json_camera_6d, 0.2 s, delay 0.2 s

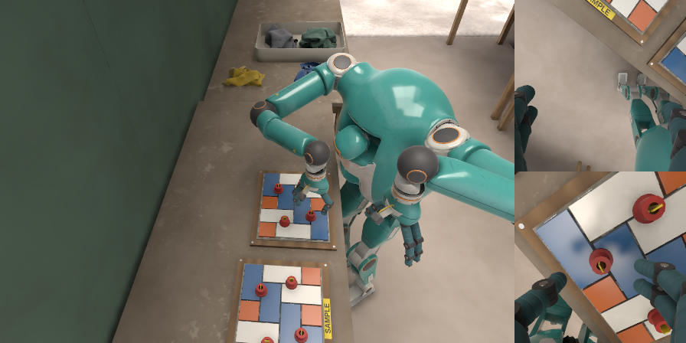R 179 111 1133, 5 69 72, -82 -38 42, 69, tips 0 -44 146, 12 42 146, -12 42 147. L 315 149 822, 5 69 72, -46 -62 63, 126, tips 0 75 145, 12 -74 147, -12 -74 147. Base. Camera 995, -5 -69 -72
{"right": {"position": [0.179, 0.111, 1.133], "rotation": [-0.564, 0.613, -0.553, -0.824, -0.379, 0.421], "gripper": 0.069, "thumb": [0.000, -0.044, 0.146], "index": [0.012, 0.042, 0.146], "middle": [-0.012, 0.042, 0.147]}, "left": {"position": [0.315, 0.149, 0.822], "rotation": [-0.886, 0.366, -0.285, -0.461, -0.622, 0.633], "gripper": 0.126, "thumb": [0.000, 0.075, 0.145], "index": [0.012, -0.074, 0.147], "middle": [-0.012, -0.074, 0.147]}, "base": [0.000, 0.000, 0.000]}

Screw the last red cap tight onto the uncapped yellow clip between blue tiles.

{"right": {"position": [0.176, 0.065, 1.083], "rotation": [-0.570, 0.613, -0.548, -0.820, -0.379, 0.429], "gripper": 0.071, "thumb": [0.000, -0.045, 0.146], "index": [0.012, 0.043, 0.146], "middle": [-0.012, 0.044, 0.146]}, "left": {"position": [0.315, 0.149, 0.822], "rotation": [-0.886, 0.366, -0.285, -0.461, -0.622, 0.633], "gripper": 0.126, "thumb": [0.000, 0.075, 0.145], "index": [0.012, -0.074, 0.147], "middle": [-0.012, -0.074, 0.147]}, "base": [0.000, 0.000, 0.000]}
